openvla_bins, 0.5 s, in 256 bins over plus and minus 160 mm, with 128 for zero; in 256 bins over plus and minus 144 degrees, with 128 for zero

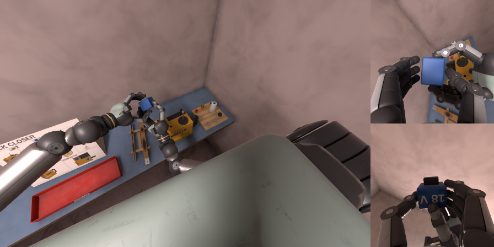R -171 -80 579, -42 -91 -5, -85 37 38, 49, tips 0 -34 144, 23 33 146, 0 33 146, -23 33 146. L -185 -84 560, 57 -47 67, 46 86 21, 53, tips 0 37 145, 23 -34 147, 0 -34 147, -23 -34 147. Base. Camera 843, 0 -52 -85

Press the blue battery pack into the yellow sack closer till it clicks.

128 128 128 128 128 128 70 128 128 128 128 127 127 128 128 127 128 127 127 128 128 128 128 128 128 49 128 91 109 128 150 121 128 150 121 128 150 121 128 128 128
